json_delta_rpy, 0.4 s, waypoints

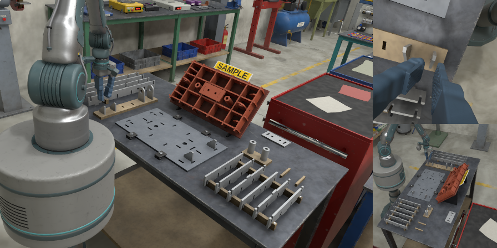R 413 185 87, 0 -1 -100, -97 26 0, 18. Base. Camera -545 -656 692, 80 36 -49, 47 -88 12

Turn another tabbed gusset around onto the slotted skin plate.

{"arm": {"position": {"x": 0.9, "y": -2.6, "z": -62.9}, "rotation": {"roll": 0.6, "pitch": -0.1, "yaw": 0.0}}, "base": {"forward": 0.1, "left": 0.2, "turn_left": 0.0}}
